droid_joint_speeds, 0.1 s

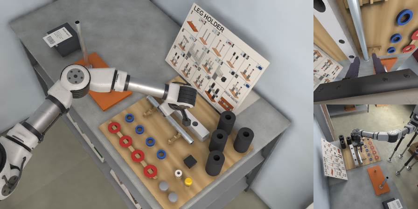R joints -21 99 107 72 98 97 39, 857 -37 882, 5 49 -87, -100 0 -6, 36. Torso joints 627. Camera 324 -583 2039, 37 41 -83, 74 -67 0

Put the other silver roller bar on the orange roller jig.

[0.30, -0.15, 0.18, -0.34, 0.09, 0.06, 0.23, 0.68, 0.000]
